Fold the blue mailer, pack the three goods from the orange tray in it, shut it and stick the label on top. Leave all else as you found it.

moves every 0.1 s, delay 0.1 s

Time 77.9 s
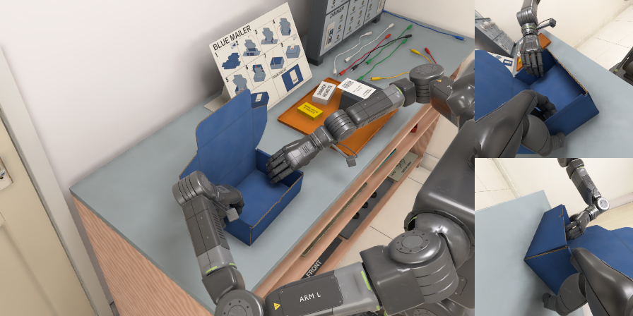C544 R536729476449584518435476428049t515520624i521589625m504578625r487578622l473582609e643677520 L497726430500600500437500423031t516475624i521429625m504428625r488431621l472430609e508689344

Ri500494500m500497500l500496500 L500500497502500501500t501489498i500510498m500503500
Ri500495500 L499500497503500501500t501488498i500511498m500503500r500503499l500501500
R501503500501500502500 L499499496504500502500t501487497i500511498m500503500r500503499l500501500
R501506501502501503500i500498500l500498501 L499499496505500502500t501486497i499513497m500505499r500503499l500502500
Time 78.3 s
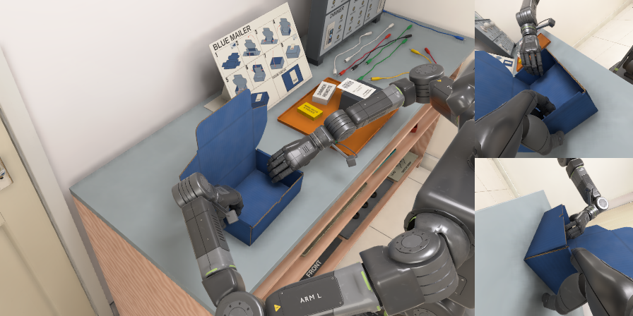C544 R536729476449584518435476428044t515520625i521582625m504575625r487575622l473578609e643677520 L497726430499600502437501423026t516472623i521431625m504430625r488433621l472431609e509690341

L500500496507500503500t501485496i499515496m500506498l500503500
R502504501 L500500497509499504500t501485496i499516496m500506498r500503499
R501502501 L500500497511499506500t501484495i500516495m500506498r500503499l500502500
R501500501 L500500497513499506500t502484495i500517495m500506499r500503499
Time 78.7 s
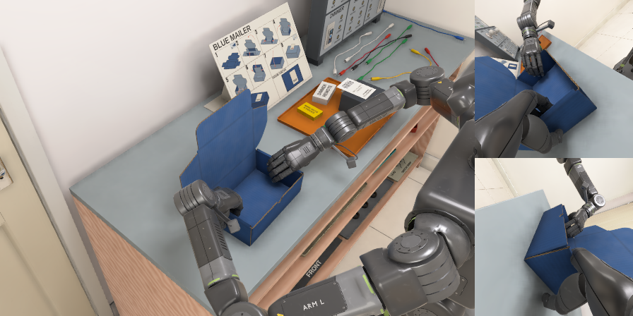C544 R536729475448583519435476428043t515520625i521581625m504575625r487575622l473578609e643678519 L497726429494599512437506423021t515469623i521432625m504433624r488434621l472434609e511691335

Ri500501501l500497500 L500500497514499507500t502483495i499517495l500501500e509502473
L501501497515498507500t502483494i499517494m501506498r500503500l500501500
Ri500501500 L501501497516498507500t502482494i499518494m501507498l500502500
Rl499498500 L502501497516498507500t503481494i499519494r500503499
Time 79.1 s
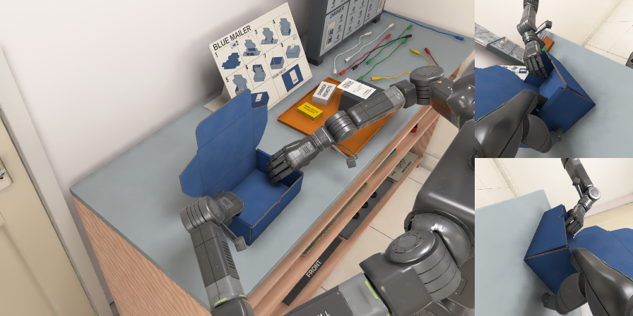C544 R536729476448583519435476428044t515520625i521582626m504575625r487575622l473577609e643678519 L496727428483594531438514423017t515466622i521434625m504434625r488435621l472435609e515693324

L502500498515497507500t504481494r500505499
L502500498514497507500t504480493i499519494m500508497l500501500
L501501499510498505500t505478492i499519493r501505499l501503499
L501503500t505477491r501506498
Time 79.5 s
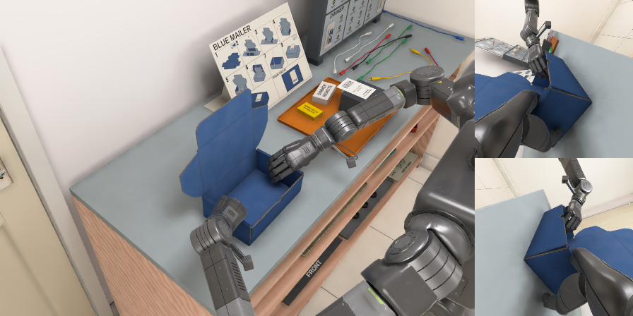C544 R536729475448583519435476428044t515520625i521582625m504575625r487575622l472576609e644678519 L496727428473584548438523425014t514465623i521437625m504436625r487436621l472436610e520694316

L500503501
L500504501t506476490i500518493m500507497r500506498
L501506501t507475490
L501507501
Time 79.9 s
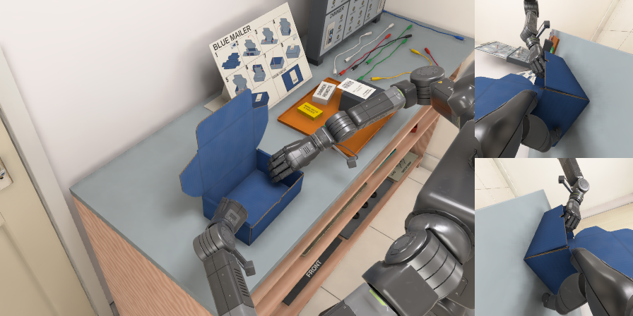C544 R536729475448583519435476428044t515520625i521582625m504575625r487575622l472576609e644678519 L496727428472582549438523425010t513464622i521439624m504438624r487437621l472436609e520695316

Rl500499500 L501509501t507476490m500506497r501507498
L501511501
L502513501
L502515502t506474488i499512495m500504498r500503499l501503500
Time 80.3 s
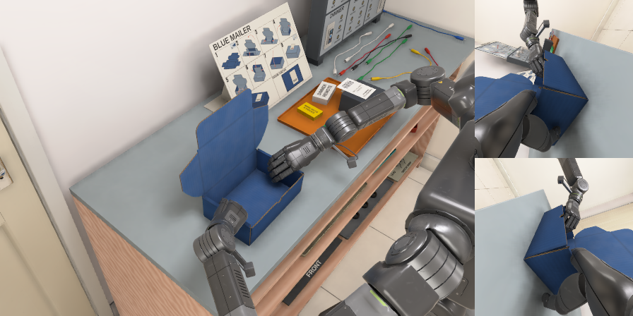C544 R536729475448583519435476428044t515520625i521582625m504575625r487575622l473576609e644678519 L496728428471582550438524425006t513462621i521442624m504439623r488438621l472435609e520695316

L502517502r500503499
L502519502
R499501502500500501500l499500500 L502520502t506476489l501504499
R499501502 L502521502
